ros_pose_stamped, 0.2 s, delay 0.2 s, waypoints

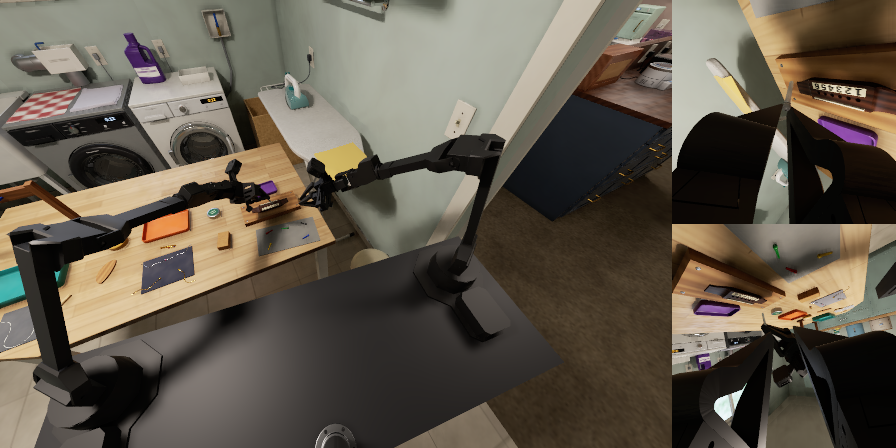R 421 -88 153, 31 81 -51, -93 36 0, 20. L 521 28 116, 32 -72 -62, 50 68 -53, 6. Camera -135 -24 701, 60 -20 -78, -32 -95 0
right_pose: {position: {x: 0.4214, y: -0.0877, z: 0.1531}, orientation: {x: -0.493, y: 0.714, z: 0.282, w: 0.409}}
right_gripper: {position: 0.0200}
left_pose: {position: {x: 0.5206, y: 0.0281, z: 0.1156}, orientation: {x: 0.182, y: 0.881, z: -0.354, w: 0.256}}
left_gripper: {position: 0.0057}

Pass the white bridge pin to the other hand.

right_pose: {position: {x: 0.4083, y: -0.0957, z: 0.1583}, orientation: {x: -0.506, y: 0.705, z: 0.270, w: 0.416}}
right_gripper: {position: 0.0191}
left_pose: {position: {x: 0.5480, y: 0.0455, z: 0.1053}, orientation: {x: 0.403, y: 0.814, z: -0.242, w: 0.342}}
left_gripper: {position: 0.0000}
